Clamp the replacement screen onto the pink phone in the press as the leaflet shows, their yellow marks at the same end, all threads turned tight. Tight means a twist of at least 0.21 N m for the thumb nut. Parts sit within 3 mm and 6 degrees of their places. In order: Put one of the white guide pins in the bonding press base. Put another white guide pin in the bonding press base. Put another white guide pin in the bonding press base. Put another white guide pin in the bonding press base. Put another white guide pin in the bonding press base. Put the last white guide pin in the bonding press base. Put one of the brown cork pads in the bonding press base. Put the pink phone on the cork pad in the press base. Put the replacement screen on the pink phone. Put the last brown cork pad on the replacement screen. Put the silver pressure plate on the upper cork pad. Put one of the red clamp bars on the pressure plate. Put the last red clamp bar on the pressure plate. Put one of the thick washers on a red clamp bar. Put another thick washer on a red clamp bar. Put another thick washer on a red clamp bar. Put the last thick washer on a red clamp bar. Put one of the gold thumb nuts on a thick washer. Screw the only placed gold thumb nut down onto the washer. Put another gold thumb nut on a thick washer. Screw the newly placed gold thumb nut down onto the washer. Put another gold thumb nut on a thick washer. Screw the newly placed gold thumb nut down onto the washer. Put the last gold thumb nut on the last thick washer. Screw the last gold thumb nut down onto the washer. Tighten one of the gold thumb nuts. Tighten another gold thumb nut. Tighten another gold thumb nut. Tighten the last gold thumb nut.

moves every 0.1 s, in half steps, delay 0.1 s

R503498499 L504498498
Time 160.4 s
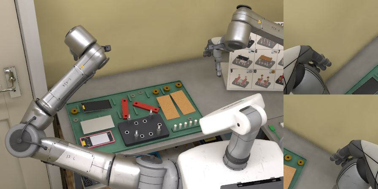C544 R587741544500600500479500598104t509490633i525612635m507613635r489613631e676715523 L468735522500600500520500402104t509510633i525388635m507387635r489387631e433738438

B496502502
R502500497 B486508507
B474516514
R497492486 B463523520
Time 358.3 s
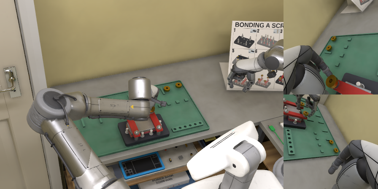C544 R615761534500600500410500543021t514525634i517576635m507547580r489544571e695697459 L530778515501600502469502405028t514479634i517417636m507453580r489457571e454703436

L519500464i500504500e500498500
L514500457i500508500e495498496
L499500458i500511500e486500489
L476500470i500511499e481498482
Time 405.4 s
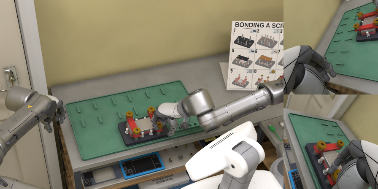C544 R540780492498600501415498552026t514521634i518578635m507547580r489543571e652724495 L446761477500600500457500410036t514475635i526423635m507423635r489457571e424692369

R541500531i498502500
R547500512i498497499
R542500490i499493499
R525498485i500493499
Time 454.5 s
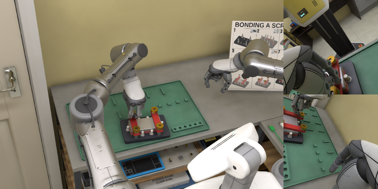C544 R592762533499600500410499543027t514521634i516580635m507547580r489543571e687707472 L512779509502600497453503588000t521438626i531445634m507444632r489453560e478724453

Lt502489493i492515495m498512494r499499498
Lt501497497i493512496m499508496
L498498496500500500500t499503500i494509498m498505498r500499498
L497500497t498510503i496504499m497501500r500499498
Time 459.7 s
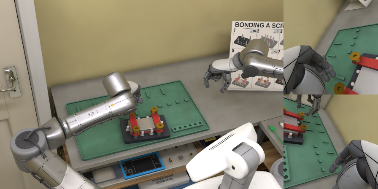C544 R592761533499600500410499543027t514521634i516580635m507547580r489543571e687706472 L512774513500600502464502407036t514475634i525423635m507423636r489457571e439734425

L501524496501502498500t500498500i500502500m500502500
L501514496t501494500i500505500m500505500
L500502497500502500500m500505500
L498498499500502500500t501495500i500505500m500505500
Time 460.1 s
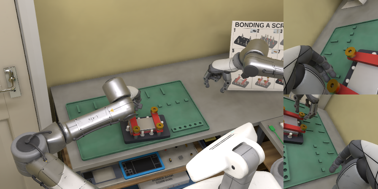C544 R592761533499600500410499543027t514521634i516580635m507547580r489543571e687706472 L512779512501600502463502407029t515472634i525427635m507427636r489457571e439737425

L498498499500504500500t501496500i500505500m500505500
Lt500501500i500505500m500505500
L500498497500502500500i500505500m500506500
L500498497500502500500t501493498i500503499m500503498
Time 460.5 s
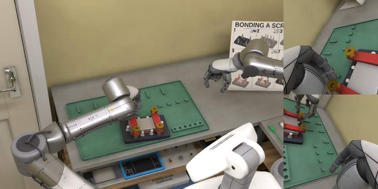C544 R592761533499600500410499543027t514521634i516580635m507547580r489543571e687706472 L512779513501600502461502408023t515470634i525431636m507431636r489457571e439737425

L500498497500506500500t502480495i499508497m500509496r500499497
L498498496500518500500t503469489i498513495m499514493r500500497
L498496496501528498500t503468488i498515495m499515493r500500497
L500496497501520498500t503468488m499516493r500500497
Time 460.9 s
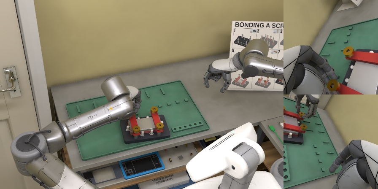C544 R592761533499600500410499543027t514521634i516580635m507547580r489543571e687706472 L512779512501600502453502412019t516468634i526433635m507433635r489456569e439736424

Lt503469488i497516494r500500497
Lt503469488r500499497
Lt503469488r500499497
L500498497502506501500t503467486i498518493r500499497
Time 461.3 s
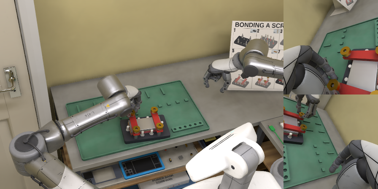C544 R592761533499600500410499543027t514521634i516580635m507547580r489543571e687706472 L512779513501600502448502415018t516467634i525432635m506433635r489456565e439736424

L500498497499540502500t503466485m500516492r500499497
L500498497499568502500t503465485
L501496496501550498500t503467486i497520492r500499498
L504496493500520497500t503467486i497521492m499514494
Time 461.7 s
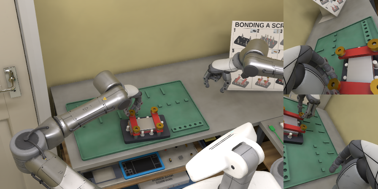C544 R592762533499600500410499543027t514521634i516580635m507547580r489543571e687706472 L511780513501600502424502435016t516466634i526431635m507436634r489454561e440734425

Lt503467486m499512494r500499499
Lt503467486
R501494496 Lt502474490i498517494m500509495
R501480496 L504496493500500500500t500491498i499506499m500503499
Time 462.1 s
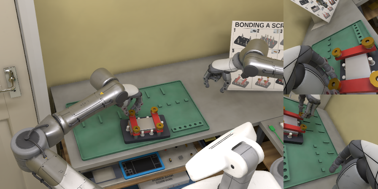C544 R592762533499600500410499543027t514521634i516580635m507547580r489543571e687706472 L511780513502600501422502437016t516466634i525431636m507436634r489453560e440734425

R505466497 L504496493500498500500t500501500i500499500m500499500
R523472498 L504496493500498500500
R535490498 L504496493500498500500i500499500
R527514499 L502496494500496500500t500500499m500500499
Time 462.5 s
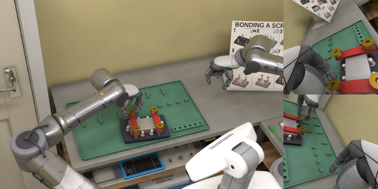C544 R594757533499600500410499543027t514521634i516581635m507547580r489543571e689705470 L512779513502600501423502436021t515468634i525429636m506434635r489453560e440734425

R511528499 L501494496500496500500t500502500i500497500m500499499
R503522497 L500490497t499506500i500494500m500493500r500502503
L500482497t499508500m501490499r500501505
L506474499500498500500t499505500m501492500r500501506
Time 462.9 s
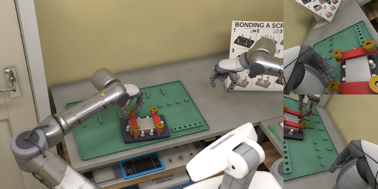C544 R598761533499600500410499543027t514521634i516581635m507547580r489543571e691706468 L512778513501600501424502434030t515473634i525424636m506428635r489455562e440733425

L517472501500492500500t500501500i500500499m500497500r500501506
L539478506500472500500r500501505
R498500499 L561486511500452500500r500501504
L574492514502444501500
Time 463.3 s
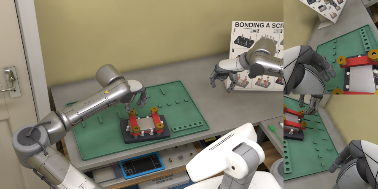C544 R598761533499600500410499543027t514521634i516581635m507547580r489543571e690706468 L518773514501600501435502424036t514476634i525424635m507423635r489456569e443730430

L574498514502444501500
L561502508501454498500
L543502504501468498500
L520500501502484501500
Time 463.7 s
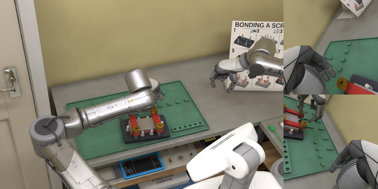C544 R598761533499600500410499543027t514521634i516581635m507547580r489543571e690706469 L531773517501600502464502407036t514475634i525424635m507423635r489456571e451732437

hold
hold
L500514497
L501528498
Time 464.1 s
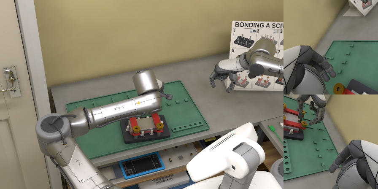C544 R598761533499600500410499543027t514521634i516581635m507547580r489543571e690706469 L534773517500600502471502404036t514475634i525424635m507423635r489456571e454733439

L501530498
L500526497
L498514496501502498500t501496500i500503500m500504500
hold
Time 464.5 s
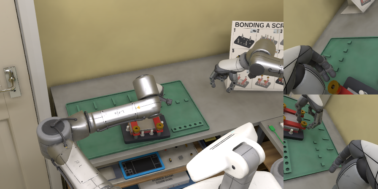C544 R598761533499600500410499543027t514521634i516581635m507547580r489543571e690706469 L534779518500600502471502404036t514475634i525424635m507423635r489456571e454737439

L497498497500502500500i500503500m500504500
L500498497500502500500t500497500i500503500m500504500
L500498497500504500500i500503501m500504501
Lt500497500i500503500m500504500
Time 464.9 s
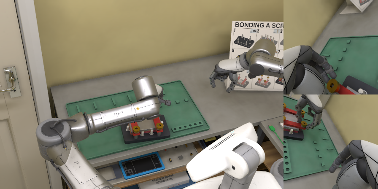C544 R598761533499600500410499543027t514521634i516581635m507547580r489543571e690706468 L534780518500600502469502405026t515471634i525428635m507429635r489456571e454737439

L498498499500502500500t500497500i500505500m500505500
L500498497500508500500t500502500i500505500m500501500
L500498497500534500500i500504500
L497498497501558498500t500499500i500501500m500502500e488480493
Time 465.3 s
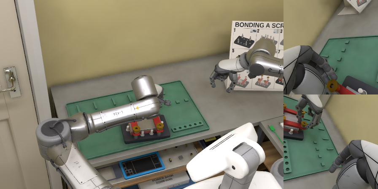C544 R598761533499600500410499543027t514521634i516581635m507547580r489543571e690706469 L534779518500600502466502406022t515470634i525432636m507431636r489456571e454737439

L497496497501544498500t501486497i499505498m500507497r500500499
Lt503474493i498511496m500512495r500500497
Lt503473491i498514495m499513494
L500496497t502479493i499512496m499510496r500500497
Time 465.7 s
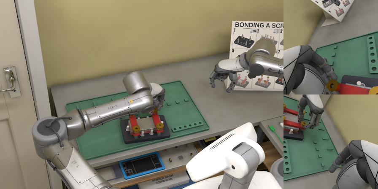C544 R598761533499600500410499543027t514521634i516581635m507547580r489543571e690706469 L534780518501600502441502419019t515468634i525433635m507433635r489456570e452734437

L500496497500506500500t502478492m499511495r500500497
L498496496500538500500t502475491i498514495m500512495r500500497
L498496496500568500500t502477492i497513495m500511495r500499497
L500496497501550498500t502477492r500499497
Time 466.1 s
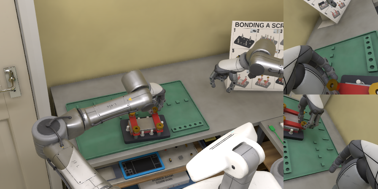C544 R598761533499600500410499543027t514521634i516581635m507547580r489543571e690706468 L534780518501600502431502427018t516467634i526433635m506434635r489456566e452733437

L501496496501518498500t501478492r500499497
L501496496500504500500t502474490i497516494m500511495r500499497
Lt502471488i497518493m500513494
Lt503468486i497520492m500514493r500499499
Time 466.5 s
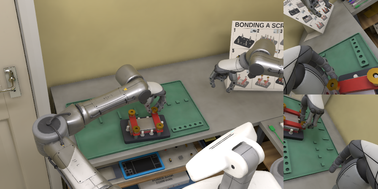C544 R598761533499600500410499543027t514521634i516581635m507547580r489543571e691706468 L534780518502600501417502444017t516467633i525432635m505435635r489455561e453732438

Lt502475491i498515495m501511495
L501496496500500500500t500492498i499505499m501504499
L501494496500498500500t500501500i500499500m500499500r500501500
L501496496500496500500
L501496496500496500500t500501500i500499500
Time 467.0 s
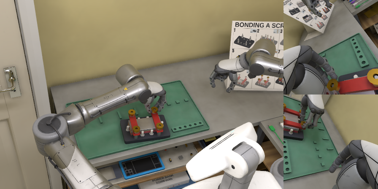C544 R598761533499600500410499543027t514521634i516581635m507547580r489543571e691706468 L534779518502600501418502443020t515469634i526431636m505433635r489454561e453732438

L500496497500496500500m500499500
L500494497500496500500t500502500i500497500m500497500
L500488497t499506500i500493500m501491500r500501503
L499482494502498501500t499507500m502491500r500501506
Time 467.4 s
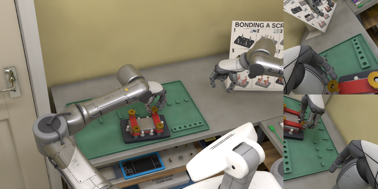C544 R598761533499600500410499543027t514521634i516581635m507547580r489543571e691706468 L534779518502600501419502441025t515471634i526429636m505430635r489455561e453731438

L501478486502492501500t499504500m501495500r500501506
L503480474500484500500t500501500m501499500r500501506
L506484455500466500500t500499500r500500505
L511488439500448500500r500500503
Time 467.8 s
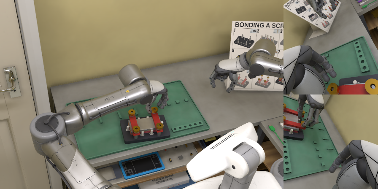C544 R598761533499600500410499543027t514521634i516581635m507547580r489543571e690706468 L535774512501600502429502430036t514476634i526423636m507423635r489457570e450729436

L515492432500442500500r500500502
L515494435498442499500
L512494445498452499500
L509496461500464500500
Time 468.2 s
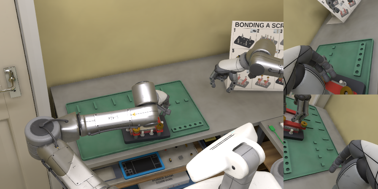C544 R598761533499600500410499543027t514521634i516581635m507547580r489543571e690706468 L538773500501600502459503409035t514475634i526423636m507424635r489457571e448730434

L505498478500480500500
hold
L498500496
hold
hold
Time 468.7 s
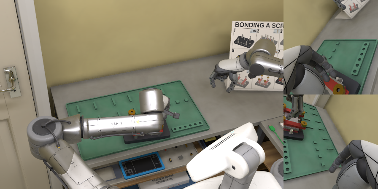C544 R598761533499600500410499543027t514521634i516581635m507547580r489543571e690706469 L539773497501600502471503404035t514475634i526423636m507424635r489457571e449731435

hold
hold
L500500497
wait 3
L498512499
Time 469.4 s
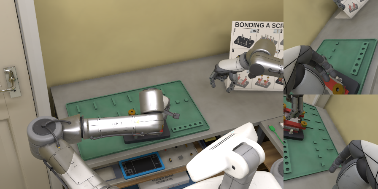C544 R598761533499600500410499543027t514521634i516581635m507547580r489543571e690706469 L539773497501600502471503404035t514475634i526423636m507424635r489457571e449731435

L498524499499500502500
L500528497
L500522497t500499500i500503500m500501500
L500512497t501496500i500506500m500505500
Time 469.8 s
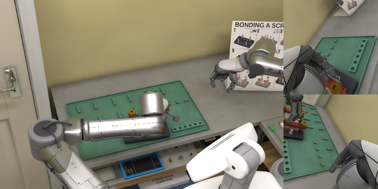C544 R598761533499600500410499543027t514521634i516581635m507547580r489543571e690706469 L539778497500600502471502404035t514475634i526423636m507424635r489457571e449735435

L498502496500502500500i500506500
Lt501496500i500506500m500505500
L500498497501504498500t500497500i500506499m500505500
Lt500497500i500506499m500505500
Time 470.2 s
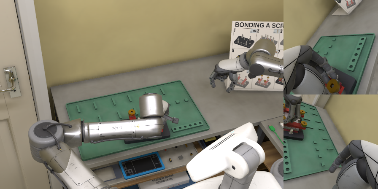C544 R598761533499600500410499543027t514521634i516581635m507547580r489543571e690706469 L539779497500600502470502405024t515471634i526431636m507429635r489457571e449735435

L498498499500502500500t501497500i500503500m500501500
L497498497500502500500t500495499i499502500m500503499
L498498496500508500500t501483495i498508497m500508496r500500497
L498500496500534500500t503472490i497514495m499514494
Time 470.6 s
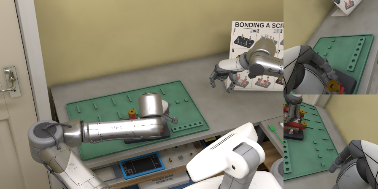C544 R598761533499600500410499543027t514521634i516581635m507547580r489543571e690706469 L539779497501600502468502405021t515470634i526433636m507431636r489457571e449735435

L497498497500558500500t503470488i498516494m499515493r500500497
L497496497501544498500t503470488i498517494m499515494r500500497
Lt503470489r500500497
Lt503470488i496518493r500500497
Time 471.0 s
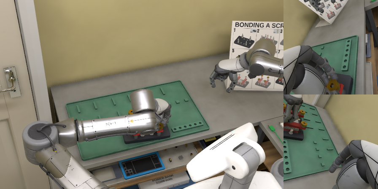C544 R598761533499600500410499543027t514521634i516581635m507547580r489543571e690706469 L539779497501600502442502418018t516467633i527433636m506433635r489457567e445733432

Lt503470488m500512494r500499497
L501498496500508500500t502473490i497517494m501511495r500499497
L500498497500540500500t503468487i497519492m501513494r500499497
L500498497500568500500t503467486i497521492m500514493
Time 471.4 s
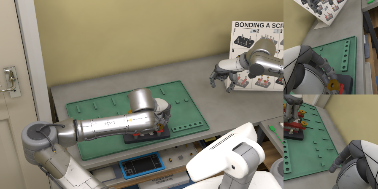C544 R598761533499600500410499543027t514521634i516581635m507547580r489543571e690706468 L539779497501600502440502420018t516467634i526433636m506434635r489456563e445733431

L502496494500550500500t503467486m499513494r500499498e503472503
L502496494500520500500t503467486m500511495
Lt503467486i494520492r500498499
Lt503468486
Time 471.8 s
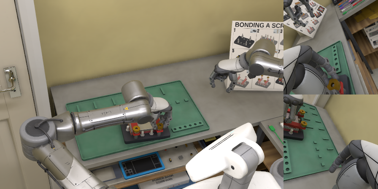C544 R598761533499600500410499543027t514521634i516581635m507547580r489543571e690707468 L538780497501600501417501444015t516466633i528434636m505436634r489455561e445728431

L502496494500508497500t503467486m500512494
L501498496500536500500t503467486
L501498496500562500500t503467486
L502496494500548500500t503467486i496522491
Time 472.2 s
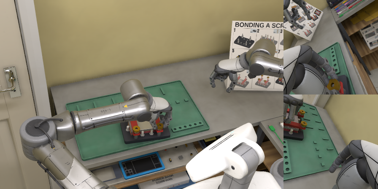C544 R598761533499600500410499543027t514521634i516581635m507547580r489543571e691707468 L539779497501600501412502453016t516467633i526433636m506435634r489453560e445727432

Lt503467486
Lt502467486
Lt502467486
L502498494500508500500t502467486
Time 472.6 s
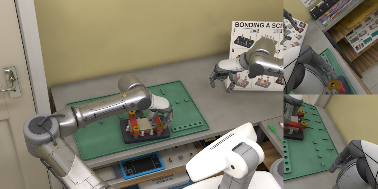C544 R598761533499600500410499543027t514521634i516581635m507547580r489543571e691707468 L539779497502600501404502471016t516467633i526433636m505435634r489453560e447727433

L501498496500538500500t502467486m501512495
L502496494500564500500t502467486
L502496491498550499500t502468486i496524490m500510495
Lt502468486m500506497
